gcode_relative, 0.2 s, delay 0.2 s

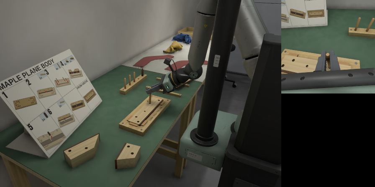R 153 462 899, -21 81 -54, 97 25 0, 8. Camera -656 66 1365, 77 42 -47, 48 -88 1

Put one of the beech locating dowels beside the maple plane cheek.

G91 G1 X-0.1 Y0.1 Z-5.0 A0.0 B0.0 C0.0 S0.0
